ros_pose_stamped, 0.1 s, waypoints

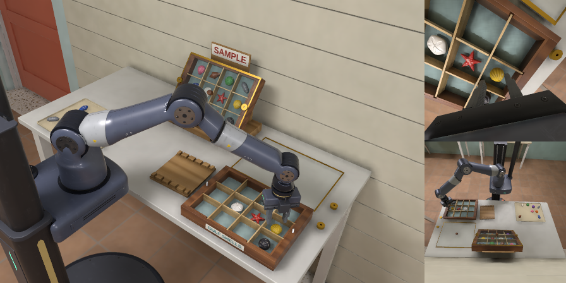R 374 -545 868, 1 0 -100, 72 -70 0, 43. Base. Camera -460 -880 1840, 64 47 -61, 61 -79 3
pose: {position: {x: 0.3738, y: -0.5454, z: 0.8676}, orientation: {x: 0.922, y: 0.388, z: 0.004, w: 0.001}}
gripper: {position: 0.0428}
base: {forward: 0.0000, left: 0.0000, turn_left: 0.000}

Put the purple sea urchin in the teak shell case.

pose: {position: {x: 0.3672, y: -0.4874, z: 0.8876}, orientation: {x: 0.922, y: 0.388, z: 0.004, w: 0.001}}
gripper: {position: 0.0558}
base: {forward: 0.0001, left: 0.0000, turn_left: 0.000}
